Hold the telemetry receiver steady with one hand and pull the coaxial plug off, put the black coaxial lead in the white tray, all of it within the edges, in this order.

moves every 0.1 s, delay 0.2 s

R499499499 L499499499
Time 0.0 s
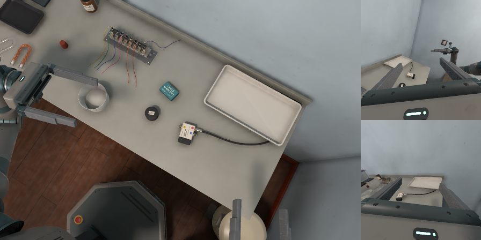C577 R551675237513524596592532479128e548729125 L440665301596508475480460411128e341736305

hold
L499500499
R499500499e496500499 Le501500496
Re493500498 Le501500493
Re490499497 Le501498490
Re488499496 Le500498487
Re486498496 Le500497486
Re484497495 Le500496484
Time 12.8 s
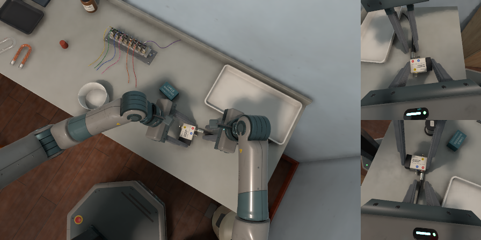C577 R524734292464593511529500596027e539679200 L508733290559579482471500404070e393712280

R487499503
R490499502
hold
R498499499
hold
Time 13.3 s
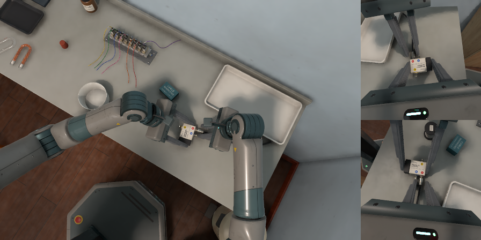C577 R519734293464593511529500596027e538679201 L508733290559579482471500404070e393712280

hold
hold
R499499499500500500489
R499499498500500500473
hold
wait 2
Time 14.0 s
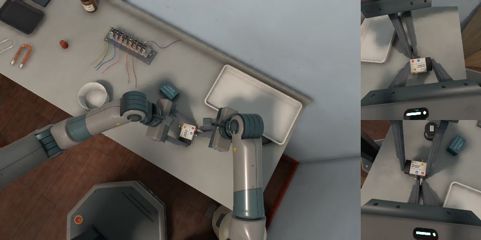C577 R519734293464593511529500596011e538679201 L508733290559579482471500404070e393712280

R499499499
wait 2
R500499498499500500500
R502499497497500501500
R505498495495500501500
R507498494494500502500
R508498493493500502500
R507498493493500502500
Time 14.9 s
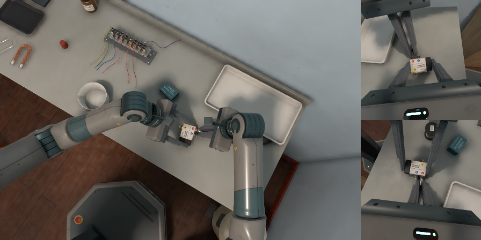C577 R520734292463592508529504596011e538678203 L508733290559579482470500405070e393712280

R506498495493500501500
R504498496495500501500
R503498497496500501500
hold
hold
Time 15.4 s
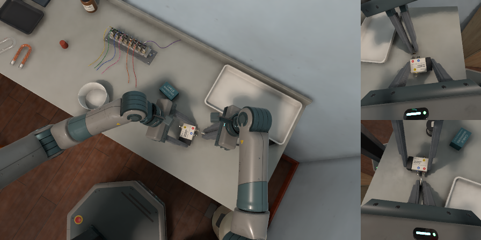C577 R523733290460592499529513595011e538675206 L508733290559579482471500404070e393712280

hold
hold
R499494499501503499500
R500487499503507498500
R501476499505512497500
R502466499506516497500
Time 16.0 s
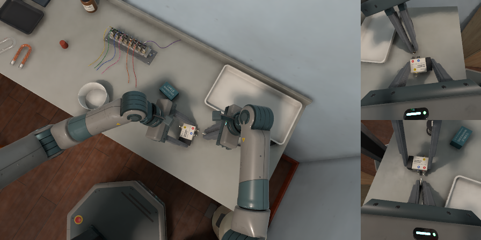C577 R523733290461592499530514594011e538675206 L508733290559579482471500404070e393712280

R501460499507519497500e512505477
R501459499507520497500e510505479
R501465499506518498500
R501472500505514498500
R501483500
